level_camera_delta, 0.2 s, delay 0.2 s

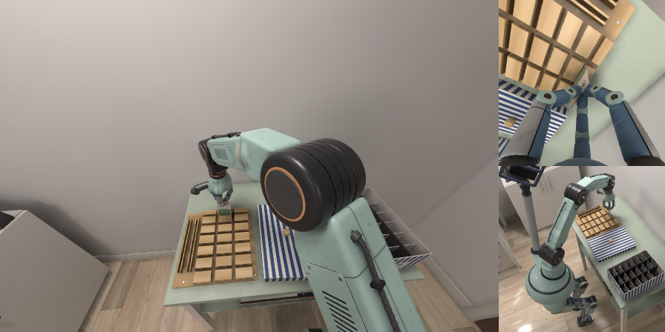R -108 535 423, 0 100 0, -7 0 100, 1, tips 0 -9 147, 7 5 147, -6 4 147. Base. Camera 622, 0 64 77, 100 0 0

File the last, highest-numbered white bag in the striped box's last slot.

R505410501500500500499t500512495i489493493m509494493 B500500500
